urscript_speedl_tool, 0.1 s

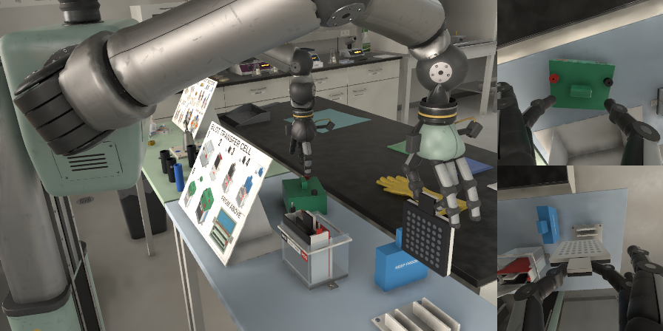R 302 365 700, 1 100 1, 40 1 -91, 31, tips 0 -26 145, 23 78 145, 0 23 146, -23 78 145. L 138 502 1232, 0 100 -2, 7 -2 -100, 74, tips 0 47 145, 23 -100 131, 0 -45 146, -23 -101 130. Base. Camera 643, -3 37 93, 100 7 0

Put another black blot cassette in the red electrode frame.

speedl(in_tool([-0.099, -0.197, -0.123, -0.02, -0.03, 0.00]), a=5) # right
rq_move(223) # right
set_thumb([0.000, 0.000, 0.000]) # right
set_index([0.000, 0.000, 0.000]) # right
set_middle([0.000, 0.000, 0.000]) # right
set_ring([0.000, 0.000, 0.000]) # right
speedl(in_tool([0.000, 0.000, 0.000, 0.00, 0.00, 0.00]), a=5) # left
rq_move(103) # left
set_thumb([0.000, 0.000, 0.000]) # left
set_index([0.000, 0.000, 0.000]) # left
set_middle([0.000, 0.000, 0.000]) # left
set_ring([0.000, 0.000, 0.000]) # left
set_base([0.000, 0.000, 0.00])
